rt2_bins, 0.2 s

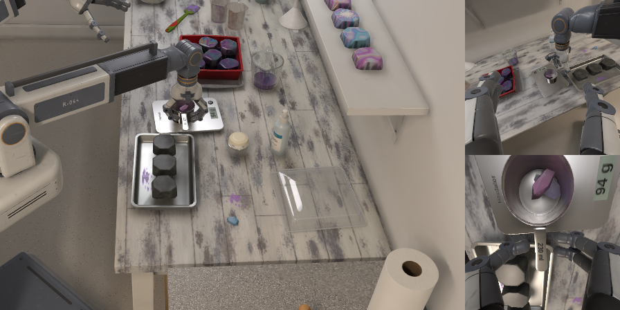R 623 -253 63, 0 1 -100, 75 -66 -1, 33, tips 0 -27 130, 12 23 131, -12 23 131. L 585 5 317, 42 -76 -50, -90 -38 -20, 126, tips 0 75 145, 12 -74 147, -12 -74 147. Camera -533 -1256 1308, 61 43 -67, 63 -77 8

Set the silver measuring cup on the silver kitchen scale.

0 128 128 128 128 128 128 168 128 128 128 128 128 128 128 128 128 128 128 128 128 128 128 0 128 128 128 128 128 128 128 128 128
